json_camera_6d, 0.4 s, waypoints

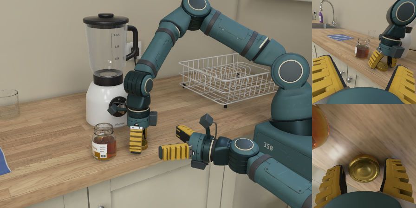R -54 122 1036, -1 93 37, 13 -37 92, 67. L 33 97 877, -92 -15 37, 40 -34 85, 87. Camera 516, 2 -93 -38
{"right": {"position": [-0.054, 0.122, 1.036], "rotation": [-0.991, -0.062, 0.119, 0.134, -0.370, 0.919], "gripper": 0.067}, "left": {"position": [0.033, 0.097, 0.877], "rotation": [0.002, -0.928, -0.372, 0.396, -0.341, 0.853], "gripper": 0.087}}

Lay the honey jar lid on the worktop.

{"right": {"position": [-0.053, 0.051, 1.007], "rotation": [-0.991, -0.062, 0.119, 0.134, -0.370, 0.919], "gripper": 0.066}, "left": {"position": [0.033, 0.097, 0.877], "rotation": [0.003, -0.928, -0.372, 0.395, -0.341, 0.853], "gripper": 0.087}}
